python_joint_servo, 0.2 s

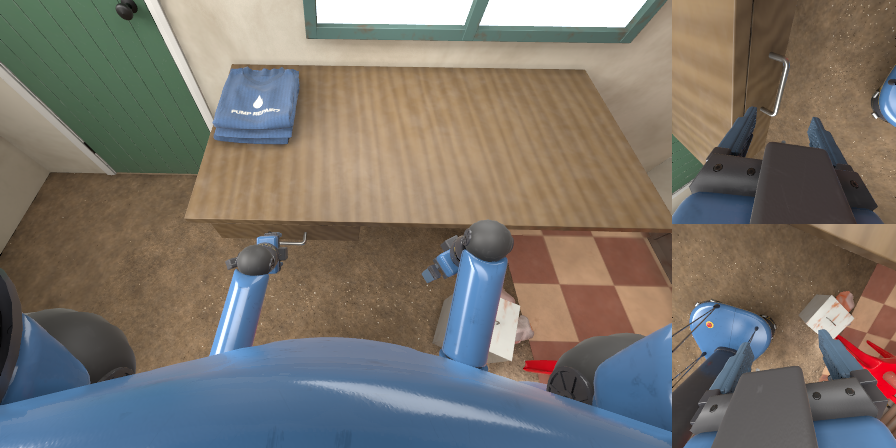R joints 9 -12 134 1 -114 -37, 356 -257 902, 14 -1 -99, 47 -88 7, 94. L joints -7 -19 114 -4 -66 -78, 429 191 798, 50 1 -87, -86 -7 -50, 75. Torso joints 688. Base. Camera 95 3 1595, 47 2 -88, 4 -100 0
right.servo_j([0.160, -0.216, 2.335, 0.015, -1.982, -0.653])
right.gripper.move(0.094)
left.servo_j([-0.117, -0.324, 1.997, -0.078, -1.156, -1.364])
left.gripper.move(0.075)
torso.move(0.688)
base.move(0.000, 0.000, 0.000)

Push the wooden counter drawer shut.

left.servo_j([-0.044, -0.334, 2.109, -0.027, -1.331, -1.398])
left.gripper.move(0.083)
base.move(0.000, 0.000, -0.001)
